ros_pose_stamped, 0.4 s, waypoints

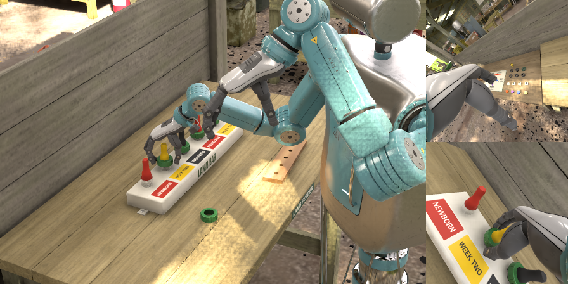R 486 -440 75, 0 -1 -100, 92 -40 0, 52, tips 15 13 125, 24 80 125, 6 80 125. L 458 250 530, 0 0 -100, -100 0 0, 96, tips 15 12 123, 21 -106 124, 4 -106 125. Base. Camera 764 1272 1087, -21 -85 -48, -97 25 -2
right_pose: {position: {x: 0.4862, y: -0.4399, z: 0.0751}, orientation: {x: 0.837, y: 0.548, z: -0.004, w: 0.002}}
right_gripper: {position: 0.0524}
right_thumb: {thumb_x: 0.0151, thumb_y: 0.0129, thumb_z: 0.1247}
right_index: {index_x: 0.0237, index_y: 0.0801, index_z: 0.1253}
right_middle: {middle_x: 0.0065, middle_y: 0.0804, middle_z: 0.1254}
left_pose: {position: {x: 0.4583, y: 0.2505, z: 0.5299}, orientation: {x: 0.707, y: -0.707, z: 0.002, w: 0.001}}
left_gripper: {position: 0.0960}
left_thumb: {thumb_x: 0.0152, thumb_y: 0.0120, thumb_z: 0.1231}
left_index: {index_x: 0.0212, index_y: -0.1057, index_z: 0.1242}
left_middle: {middle_x: 0.0041, middle_y: -0.1062, middle_z: 0.1253}
base: {forward: 0.0000, left: 0.0000, turn_left: 0.000}

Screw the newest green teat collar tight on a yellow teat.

right_pose: {position: {x: 0.4864, y: -0.4415, z: 0.0754}, orientation: {x: 0.515, y: 0.857, z: -0.004, w: 0.000}}
right_gripper: {position: 0.0527}
right_thumb: {thumb_x: 0.0143, thumb_y: 0.0130, thumb_z: 0.1247}
right_index: {index_x: 0.0236, index_y: 0.0798, index_z: 0.1253}
right_middle: {middle_x: 0.0064, middle_y: 0.0808, middle_z: 0.1254}
left_pose: {position: {x: 0.4584, y: 0.2504, z: 0.5298}, orientation: {x: 0.707, y: -0.707, z: 0.002, w: 0.001}}
base: {forward: 0.0001, left: 0.0001, turn_left: 0.000}
